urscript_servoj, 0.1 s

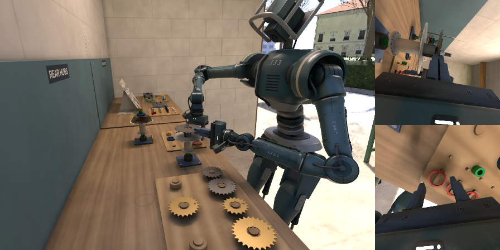R joints 86 47 -109 116 77 -71 26, 384 -181 44, 1 0 -100, 71 -71 0, 55. L joints 6 34 -40 119 19 -7 -79, 440 21 151, 68 -73 4, -2 3 100, 2. Torso joints 467. Base. Camera 682 866 453, -22 -93 -30, -97 24 -2
servoj([1.4947, 0.8254, -1.8987, 2.0225, 1.3434, -1.2464, 0.4559]) # right
rq_move(128) # right
servoj([0.1089, 0.5923, -0.7031, 2.0780, 0.3370, -0.1246, -1.3831]) # left
rq_move(251) # left
set_torso([0.467])
set_base([0.000, 0.000, 0.0000])

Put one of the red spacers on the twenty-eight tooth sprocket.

servoj([1.4830, 0.8188, -1.9028, 2.0157, 1.3314, -1.2382, 0.4599]) # right
servoj([0.1048, 0.5849, -0.7026, 2.0663, 0.3334, -0.1141, -1.3843]) # left
rq_move(255) # left
